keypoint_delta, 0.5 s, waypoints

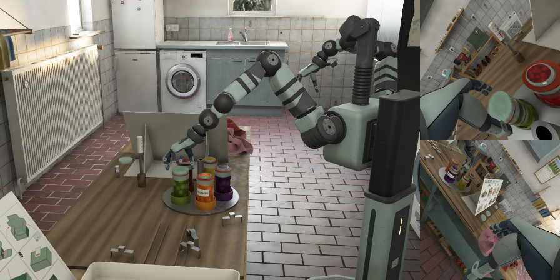R 411 387 1862, 1 100 0, -100 1 -1, 81, tips 13 -10 103, 18 89 104, 3 90 105, -11 90 102. L -104 567 1428, -2 100 -1, 100 2 3, 73, tips 13 3 104, 20 -82 105, 5 -82 105, -8 -34 55. Base. Camera 720, 0 31 95, 100 0 0

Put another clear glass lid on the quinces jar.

R500500501t500500500i500500500 L507412526495499500504500500t500500500i500500500m500500500r500500500 B500500500
